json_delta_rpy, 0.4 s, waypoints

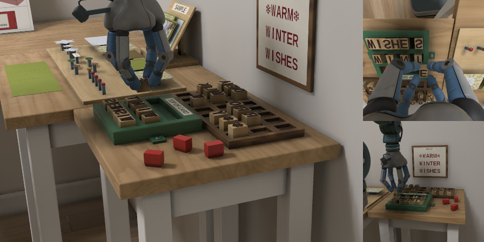R 507 -130 69, 6 -1 -100, 76 65 4, 30, tips 0 -24 158, 24 0 158, 0 25 158, -24 0 158. Base. Camera 155 -1108 337, 38 86 -33, 91 -41 -4

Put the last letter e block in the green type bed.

{"arm": {"position": {"x": -22.2, "y": 12.2, "z": -12.1}, "rotation": {"roll": 0.1, "pitch": 0.6, "yaw": 0.0}, "grip": 0.17, "thumb": {"thumb_x": 0.0, "thumb_y": 0.6, "thumb_z": -0.3}, "index": {"index_x": -1.6, "index_y": 0.0, "index_z": -0.7}, "middle": {"middle_x": 0.0, "middle_y": -2.0, "middle_z": 0.0}, "ring": {"ring_x": 1.6, "ring_y": 0.0, "ring_z": -0.5}}}
